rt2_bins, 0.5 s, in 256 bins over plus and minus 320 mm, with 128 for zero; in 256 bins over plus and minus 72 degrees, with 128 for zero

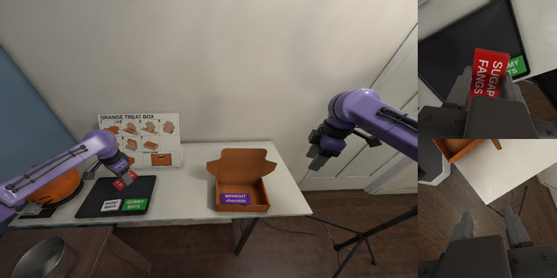R 450 -378 270, 0 0 -100, 91 -41 0, 50. L 508 340 126, 0 0 -100, -57 -82 0, 47. Base. Camera 135 -3 647, 76 -3 -64, -4 -100 0

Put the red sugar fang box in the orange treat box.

0 128 128 128 128 128 128 120 116 70 128 128 128 77 141 128 128 128
